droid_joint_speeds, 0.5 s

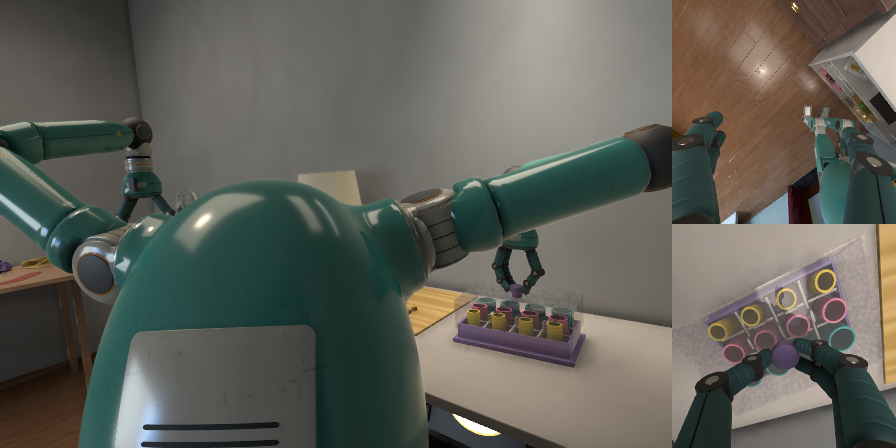R joints 119 117 -99 115 102 -80 -14, 386 -469 130, 3 1 -100, 82 56 3, 20, tips 0 -19 145, 12 18 147, -12 18 146. L joints 31 125 12 107 -52 97 -60, 376 379 300, 0 0 -100, 0 -100 0, 126, tips 0 75 145, 12 -74 147, -12 -74 147. Torso joints 409. Base. Camera -512 -144 404, 99 8 -12, 8 -99 -7

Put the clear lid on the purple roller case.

[-0.09, -0.03, -0.07, 0.02, -0.05, 0.15, 0.01, 0.96, 0.000, 0.000, 0.000, 0.000, 0.000, 0.000, 0.000, 0.000, 0.000, -0.01, 0.01, 0.01, 0.00, 0.01, -0.01, 0.00, 0.00, 0.000, 0.000, 0.000, 0.000, 0.000, 0.000, 0.000, 0.000, 0.000, 0.000, 0.000, 0.000, 0.000]
